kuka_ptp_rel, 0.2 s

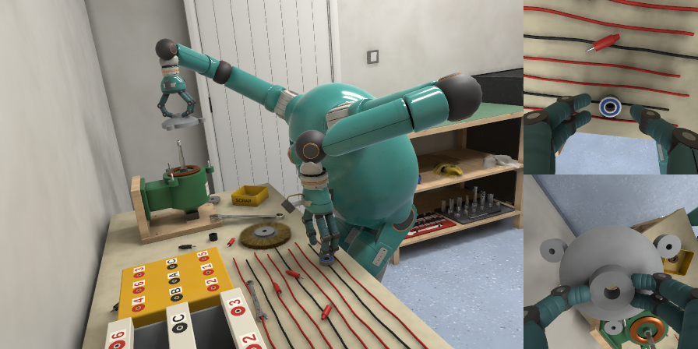R joints 143 73 -85 85 116 -108 -105, 512 -240 1109, 0 -1 -100, -88 48 0, 38, tips 0 -28 130, 12 28 131, -12 27 131. L joints 114 135 -99 139 -83 75 -58, 279 432 852, 0 -1 -100, 9 -100 1, 46, tips 0 32 145, 12 -31 146, -12 -31 147. Torso joints 376. Base. Camera 577 1176 1282, -23 -93 -29, -96 27 -12

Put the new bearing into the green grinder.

R: PTP_REL {A1 0.02, A2 0.02, A3 0.01, A4 0.05, A5 0.01, A6 0.00, A7 0.03}
R: GRIP(23.6)
L: PTP_REL {A1 -0.45, A2 0.25, A3 -0.49, A4 0.63, A5 -0.81, A6 -0.68, A7 0.32}
L: GRIP(46.2)
